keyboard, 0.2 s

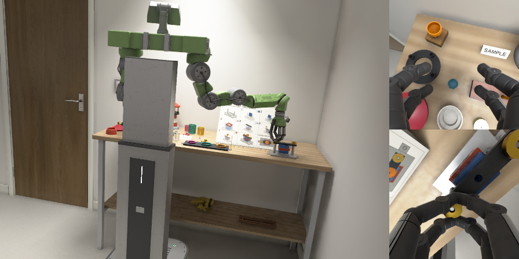R 550 444 1827, 0 100 0, 53 0 -85, 0, tips 20 1 142, 18 6 145, -18 4 144, -18 -2 143. L -389 394 2258, -4 84 54, 100 3 2, 64, tips 18 40 147, 18 -40 146, -18 -40 146, -18 40 147. Base. Camera 544, 2 22 97, 100 -8 0

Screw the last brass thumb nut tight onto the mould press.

R> f1 s1 e20 thumb 0 0 2 middle 0 -1 0
